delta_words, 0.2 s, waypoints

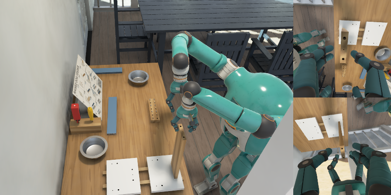R 187 837 821, 8 95 -29, 100 -6 7, 50, tips 0 -34 145, 12 33 146, -12 33 146. L 201 881 740, 0 100 0, -99 0 -12, 43, tips 0 31 146, 12 -30 147, -12 -30 146. Base. Camera 1283, 2 68 73, 100 -4 0

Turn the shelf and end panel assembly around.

R right 0 close 1t500500500i500500500m500500500 L left 4 down 25 near 4 open 1t500500500i500500500m500500500 B500500500
